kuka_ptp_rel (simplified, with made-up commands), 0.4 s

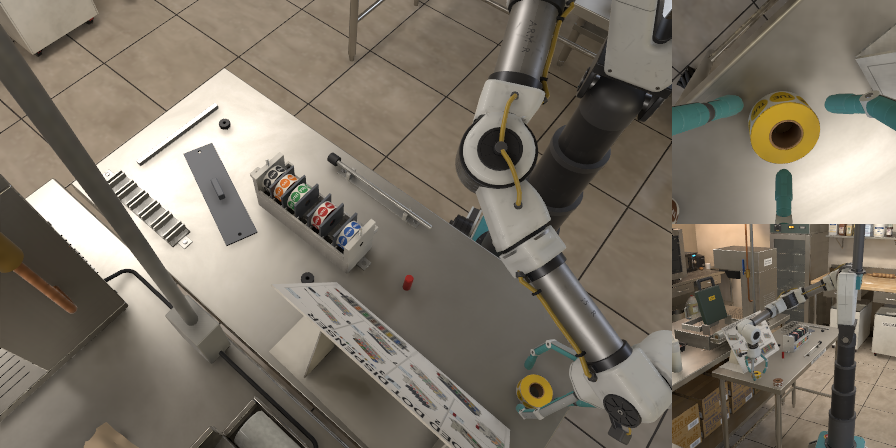R joints 65 -3 -93 56 -119 87 -34, 505 101 22, 4 -24 -97, 14 -96 24, 77, tips 0 -45 199, 39 22 199, -39 23 199. Torso joints 536. Base. Camera 855 -137 998, -43 -22 -88, -48 87 1

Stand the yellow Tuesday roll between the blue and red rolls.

PTP_REL {A1 0.00, A2 -0.03, A3 0.00, A4 -0.11, A5 0.02, A6 -0.03, A7 -0.08}
GRIP(65.2)
SET_thumb({thumb_x 0.0, thumb_y 9.0, thumb_z -0.3})
SET_index({index_x -7.8, index_y -3.6, index_z 0.0})
SET_middle({middle_x 7.8, middle_y -4.1, middle_z 0.0})
